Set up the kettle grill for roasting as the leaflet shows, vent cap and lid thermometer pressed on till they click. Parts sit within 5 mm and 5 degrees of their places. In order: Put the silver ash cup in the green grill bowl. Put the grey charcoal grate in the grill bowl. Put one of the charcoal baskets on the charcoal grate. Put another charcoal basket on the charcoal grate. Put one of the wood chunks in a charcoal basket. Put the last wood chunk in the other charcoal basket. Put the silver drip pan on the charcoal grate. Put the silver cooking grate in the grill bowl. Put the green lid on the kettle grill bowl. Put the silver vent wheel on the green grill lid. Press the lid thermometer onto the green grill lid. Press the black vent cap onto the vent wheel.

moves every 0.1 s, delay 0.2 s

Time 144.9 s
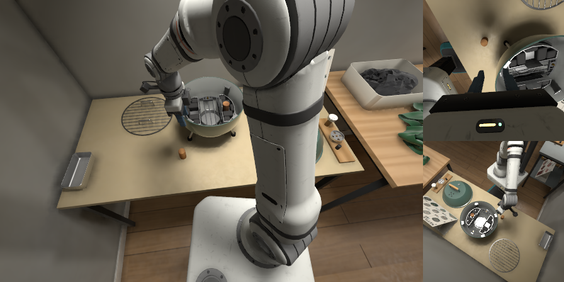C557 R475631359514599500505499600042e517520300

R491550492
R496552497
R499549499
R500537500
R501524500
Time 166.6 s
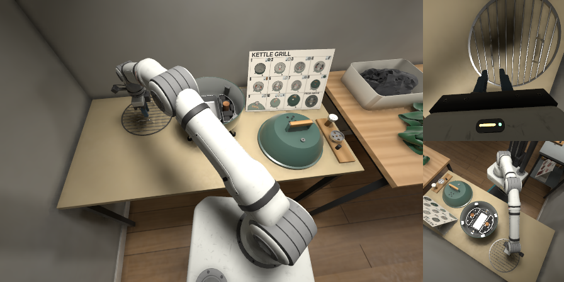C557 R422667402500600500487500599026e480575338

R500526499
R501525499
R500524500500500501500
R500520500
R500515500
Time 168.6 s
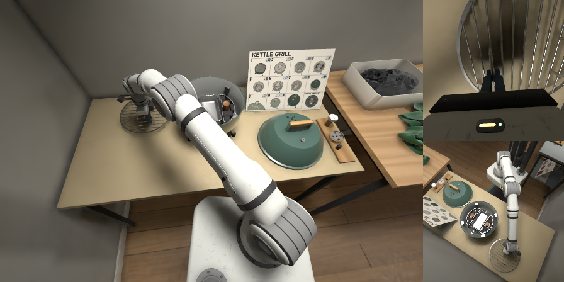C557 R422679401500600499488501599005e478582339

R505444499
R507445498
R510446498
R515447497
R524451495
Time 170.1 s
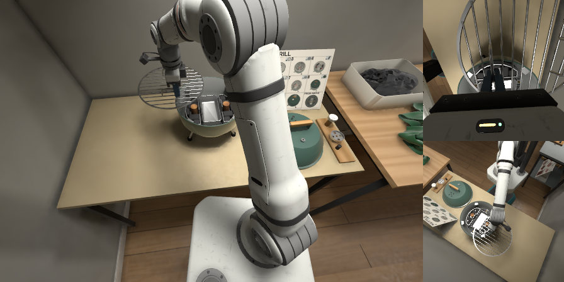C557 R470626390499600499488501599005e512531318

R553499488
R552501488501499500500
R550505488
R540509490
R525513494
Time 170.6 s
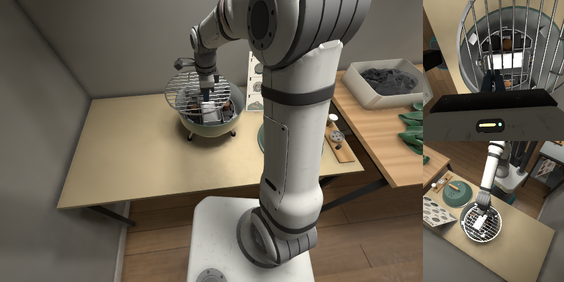C557 R499627384499600500487500599005e526522309

R511511498
R503505500
hold
hold
R499498500502500500500
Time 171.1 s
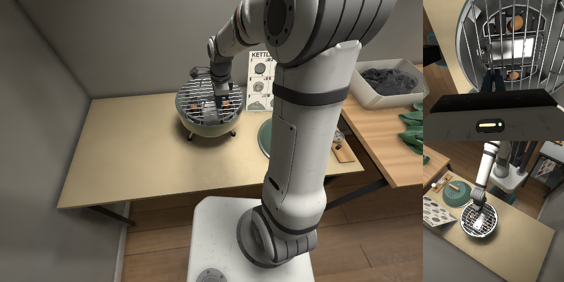C557 R509632381500600499487501599005e530521308

hold
R500501499501500501500
R500505499501501502500
R500509500
R500511499
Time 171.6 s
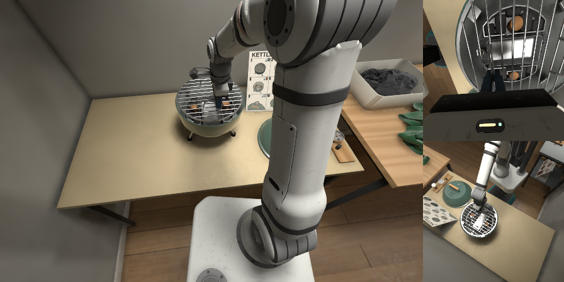C557 R508633381500600500487500599005e530521308

R500511500
R500510500
R500508500
R500506500
R500504500
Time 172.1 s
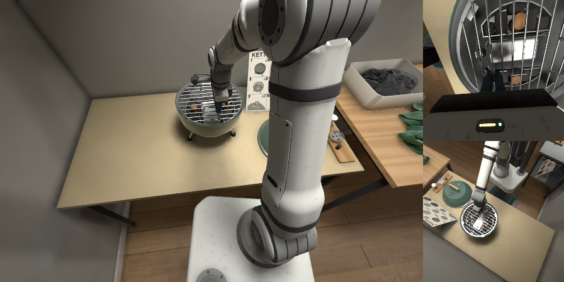C557 R508640381499600500488500599005e529522311

hold
hold
R500501500501500501514
hold
hold
hold
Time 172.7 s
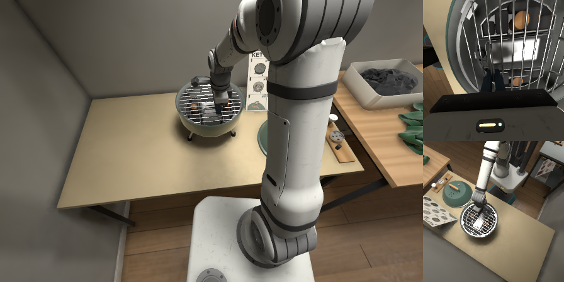C557 R508641381499600500488500599005e529523313

hold
hold
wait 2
R500488499500500500522
R501476499
R505464499
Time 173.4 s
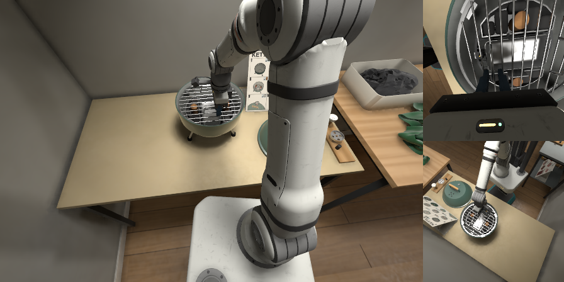C557 R508642381498600501488499599019e529523312

R510460500
R520469500
R531484498
R542497497
R549504497500499499500
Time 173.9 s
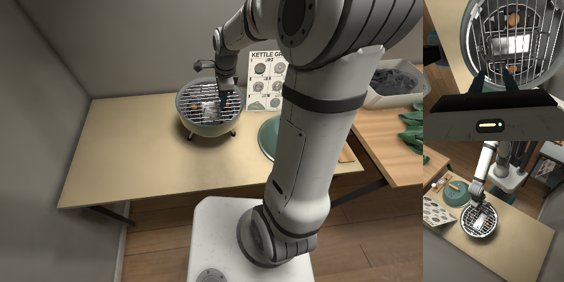C557 R513625381498600501488499599041e533519303

R551507497
R551508497
R552509496
R552509496499499499500
R551509496
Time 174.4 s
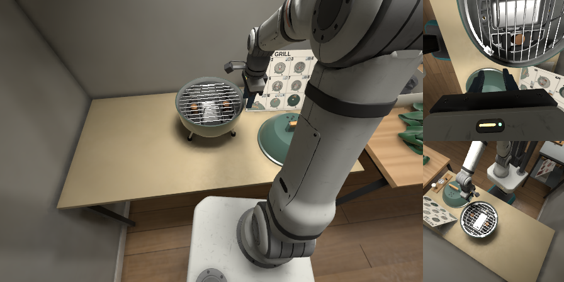C557 R539626380498600501487499599041e541517301

R551509497
R552509497
R552510497
R551510497500499498500
R551510497
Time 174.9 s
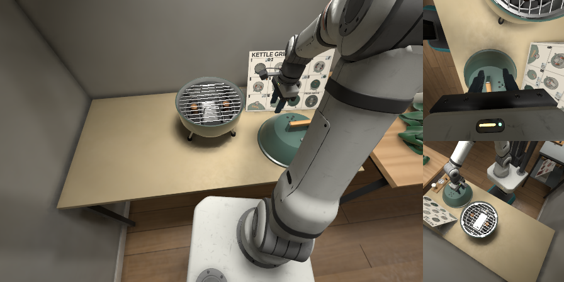C557 R567631378498600500486500599041e550519304

R549513497
R545516497
R531516498
R517514499
R506508500
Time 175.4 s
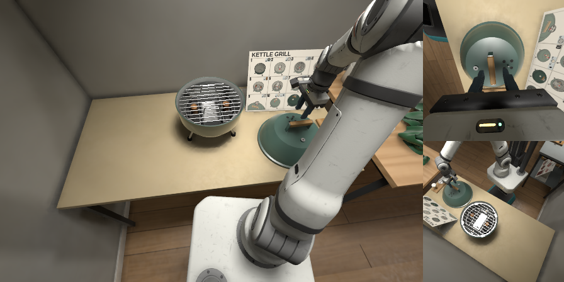C557 R594638376499600500485500599041e562523309

hold
hold
R500500500
hold
R500506499
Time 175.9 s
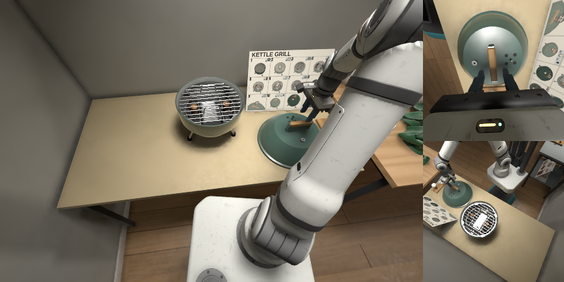C557 R598642376500600500485500599041e565525312

R499517498500500501500
R499525499
R500528500
R500526500
R500522500
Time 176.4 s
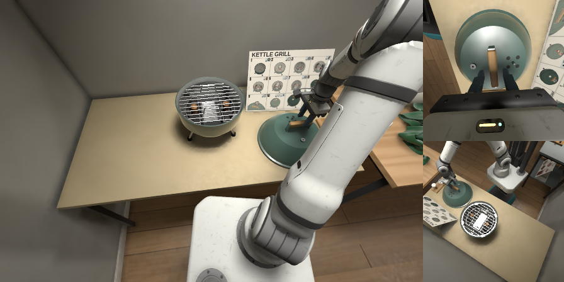C557 R598650376499600500485500599041e566527315

R500515500
R499507499
R500501500
hold
hold
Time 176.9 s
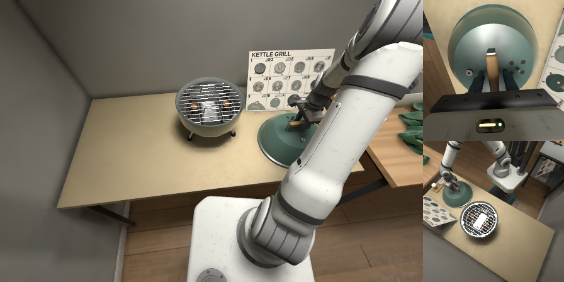C557 R598659375499600500485500599041e569531320

hold
R500500500499500500468
hold
hold
hold
hold
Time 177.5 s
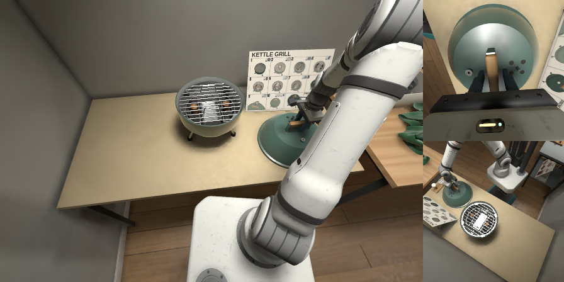C557 R598659376499600499485500599037e569531320

hold
R500498500
R500491500
R500480500
R500464500
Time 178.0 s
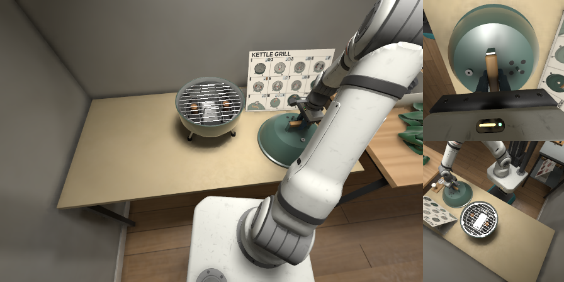C557 R598659375499600499485500599019e569531320

R499451500
R496445500
R494444501
R492445502
R490445503
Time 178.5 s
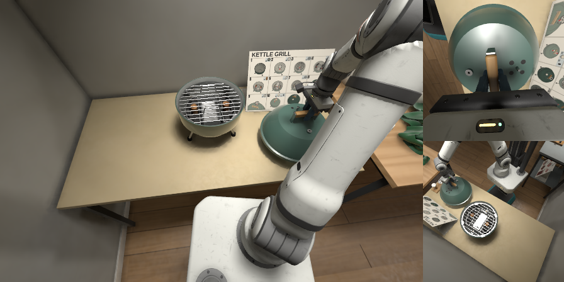C557 R597640375499600499485501599019e564524311

R487445503
R484445504
R480448505
R474452506
R466459508
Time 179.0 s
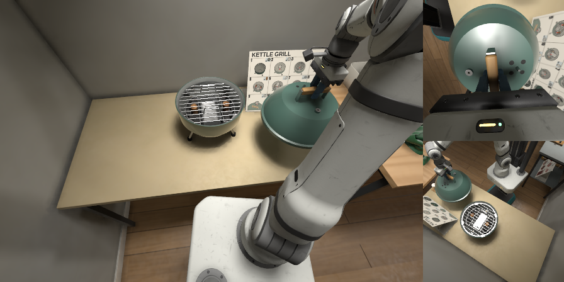C557 R591611377499600499485501599019e556518299

R459467509502500500500
R453478511
R449486511
R447492512500500500500
R447495512
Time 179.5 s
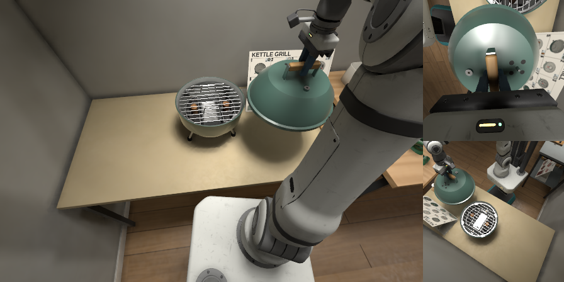C557 R571592381499600500486500599019e548515293

R447496511
R446497511
R446497512501500500500
R447498512
R447498512
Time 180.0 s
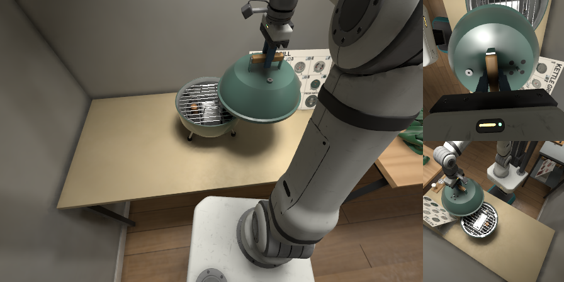C557 R543590387500600500486500599019e542516296

R447499512500500501500
R447502512
R450507510
R459518509
R470528507
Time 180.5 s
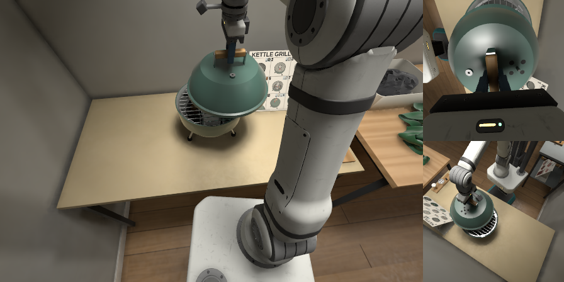C557 R514590394500600500487500599019e534519303

R483528504500501500500
R494521501
R500510499
hold
hold
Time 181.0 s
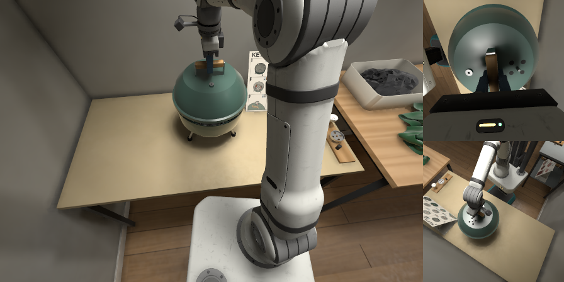C557 R500603397500600501488499599019e528522310

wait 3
R500497499
hold
hold
R501502499500499500500
R501506499499499501500
R500508499
R500508499
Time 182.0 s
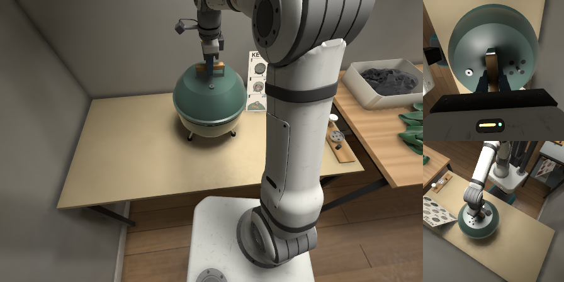C557 R500605397500600501487499599019e528523311

R500507499
R501506499
hold
R500499499
hold
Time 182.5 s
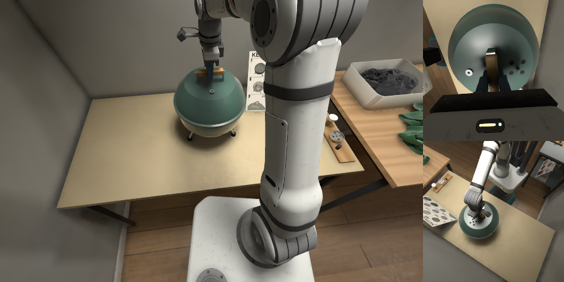C557 R500611397499600500487500599019e527523312

hold
R500501500500500500516
hold
hold
hold
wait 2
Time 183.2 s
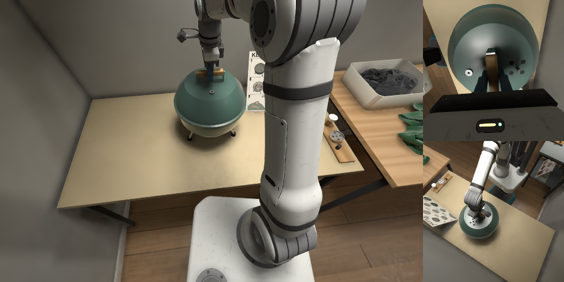C557 R500611397499600499487501599028e527524313

hold
hold
R500487500500500500540
R501474500
R505461499500502500500
R511455498500504500500
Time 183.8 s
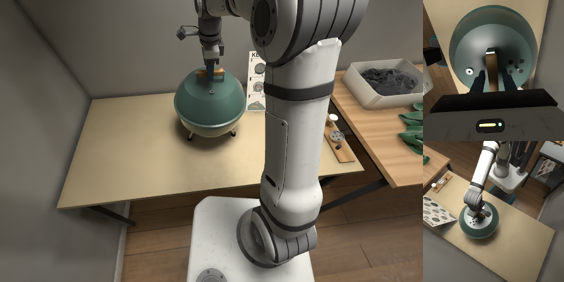C557 R500607397499600499487501599042e527523312

R523461497500508500500
R535474495500511500500
R546489494500512500500
R552501494500513500500
R553509494500514499500
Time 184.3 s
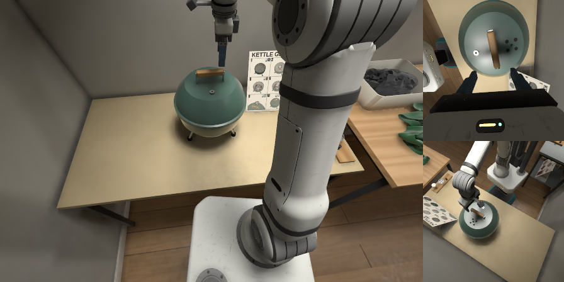C557 R512589395499600500500500600075e532520306

R552514494500514499500
R550518493500514500500
R550521494500513500500
R549523494500513499500
R548524494500514499500
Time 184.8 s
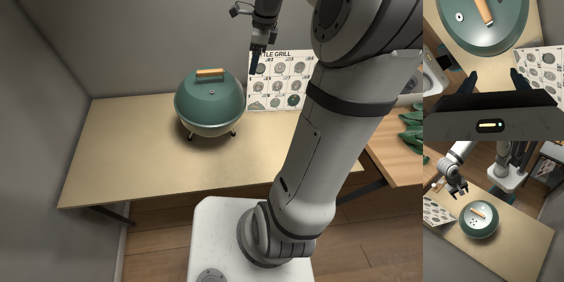C557 R540596392498600500526500597075e541518301

R548525494500514499500
R548525494500514499500
R548525494500514499500
R548525494500513500500
R548525494500513500500
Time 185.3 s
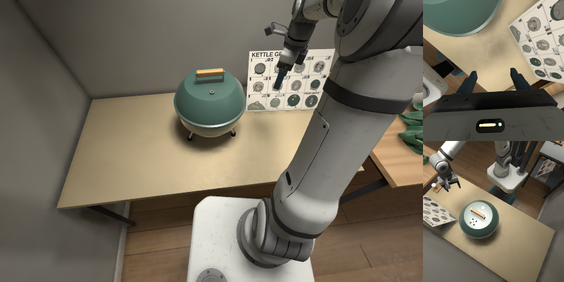C557 R567610389499600500550500586075e548518303

R548525494500514499500
R548525494500514499500
R548525493500513499500
R548525494500514499500
R548524494500514499500
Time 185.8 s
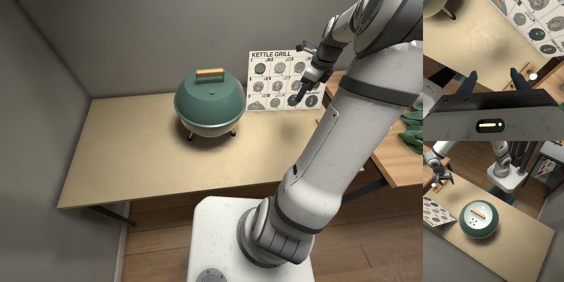C557 R593624386499600500571500571075e559522309

R548524494500513500500
R548525494500513500500
R548525494500514499500
R548525494500514499500
R548525494500514499500
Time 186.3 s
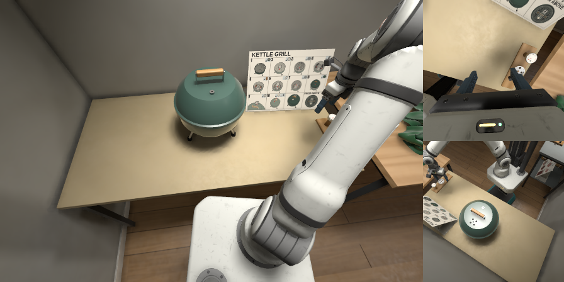C557 R619638382499600500587501550075e573530316

R547526494500514499500
R545528494501514499500
R542532494501513500500
R534538496500513500500
R525542498500512499500
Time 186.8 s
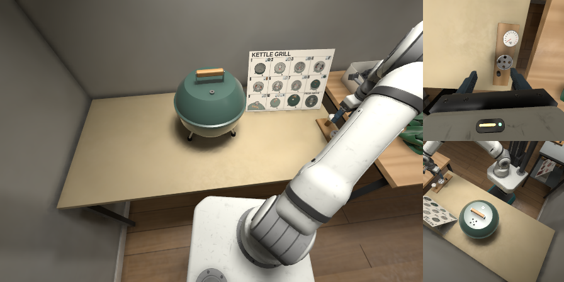C557 R645652379500600500597500525075e590542321

R513535499500507499500
R505524499
R501512499
hold
hold
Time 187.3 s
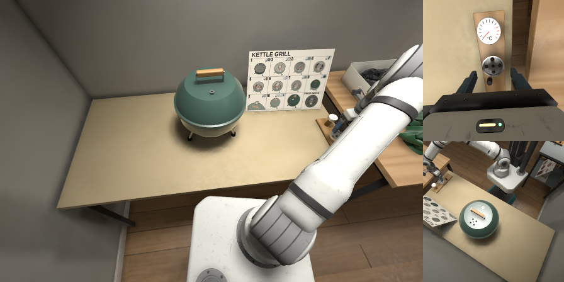C557 R654670378500600500599500512075e601556326

hold
hold
hold
R500506501500501500500
R500514501
R499520501
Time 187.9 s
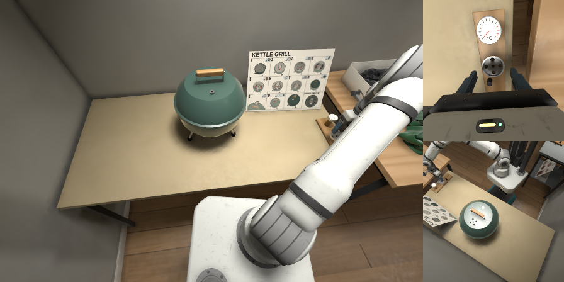C557 R654670378500600500599500512075e601556326

R499521500
R500517500
R500513500
R500507500
hold
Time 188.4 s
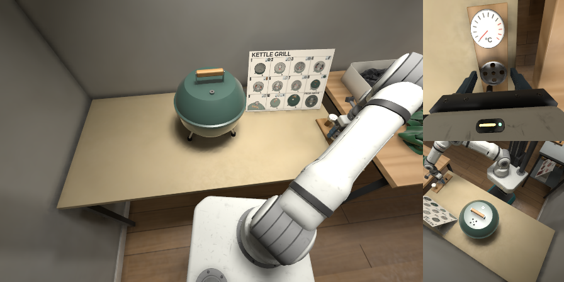C557 R654680378500600500599500511075e603561328

hold
hold
R500499500500500500475
hold
hold
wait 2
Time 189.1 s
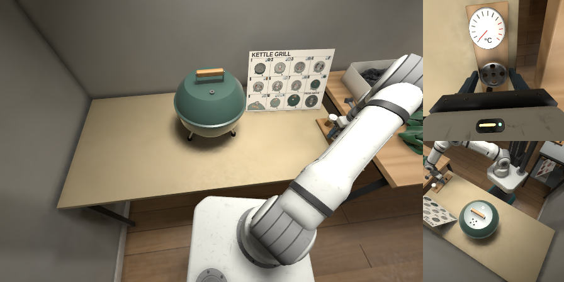C557 R654681378500600500599500511065e604562329

hold
R500495499
R500487499
R499474500
R498460501
R493452502
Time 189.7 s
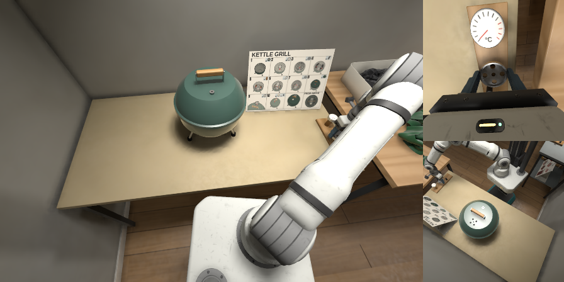C557 R654679378500600500599500511061e603561328

R485449503
R475453505
R465460507
R459466509
R455470510
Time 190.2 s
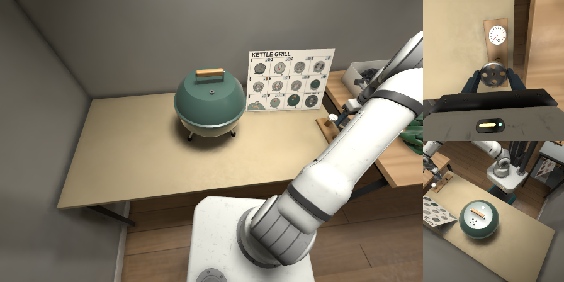C557 R647655380501600500599499511061e593546323

R453472510
R453473510
R453473511
R453473511
R453473510
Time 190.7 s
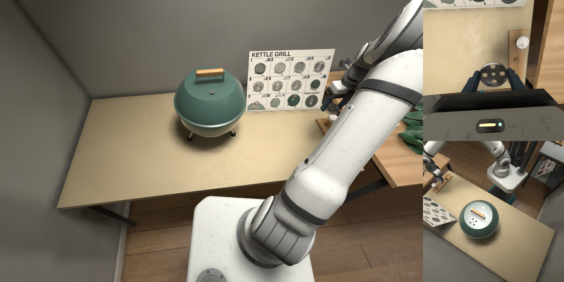C557 R623638385501600500599499511061e577533318

R453473510
R453474510
R453474510
R453473511
R453473511
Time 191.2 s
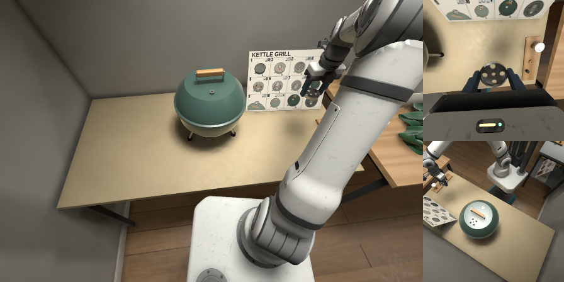C557 R597623390501600500599499511061e562525314

R453473510
R453473510
R453473510
R453473511
R453473511501499501500
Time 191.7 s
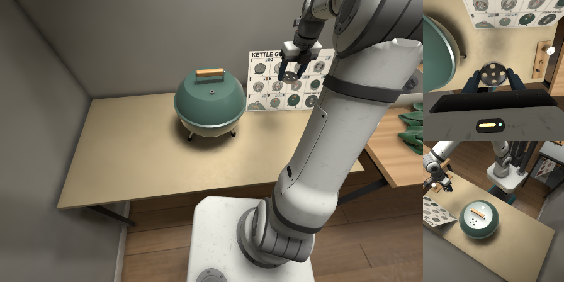C557 R572609396501600500599499511061e551522310

R452475510
R451477510
R450480511
R449485512
R448488512
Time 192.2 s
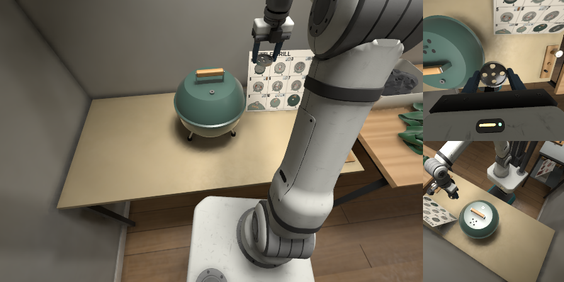C557 R545595402500600501599499512061e543521310

R447492512
R446496512
R448503511
R451512510
R460524509
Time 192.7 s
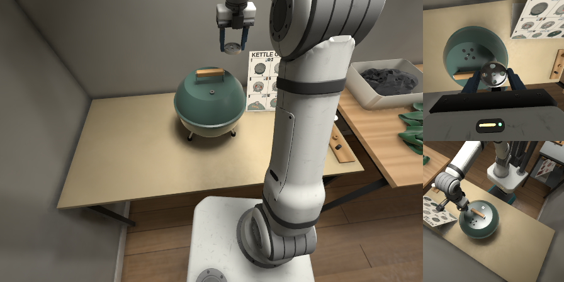C557 R517589408501600500599499512061e533525317

R472537506
R485539503
R495531501
R500519500500500500500
hold
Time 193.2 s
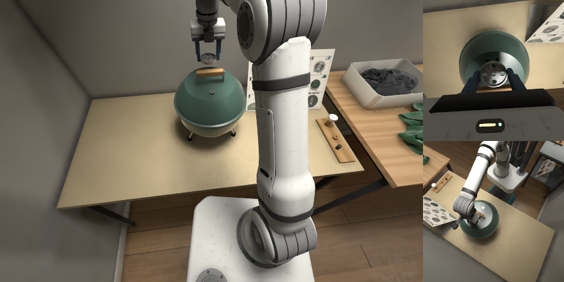C557 R498603412500600500599499512061e525531324

hold
hold
R500505499500499500500
R500511499
R500512499
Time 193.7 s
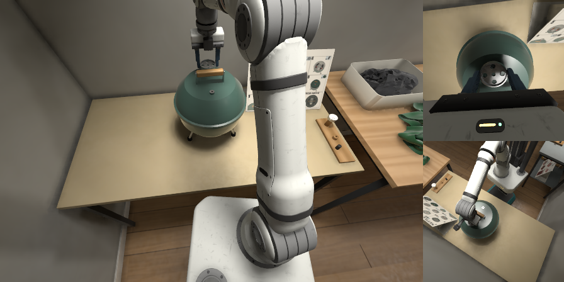C557 R498608412500600500599500512061e524531325

R501511499
R501511499
R500509500
R500505500
hold
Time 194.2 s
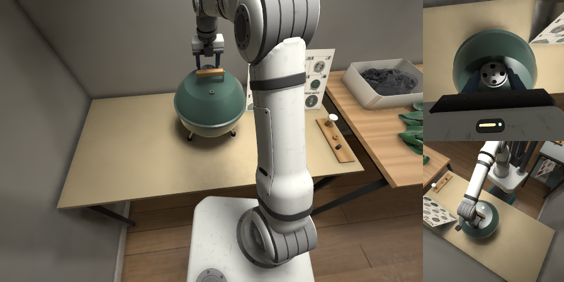C557 R498614412500600500599500513061e524532326

hold
R500501500500500500511
hold
hold
hold
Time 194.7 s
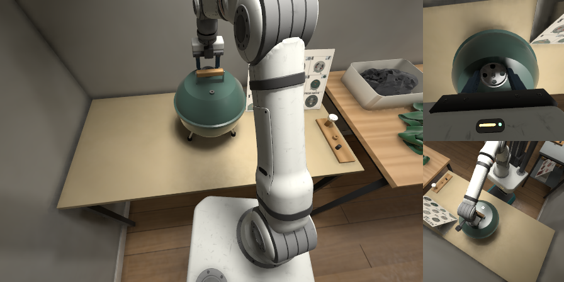C557 R498616412500600500599500513062e524532326

hold
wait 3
R500489499
R501475499
R507461499
R514456499
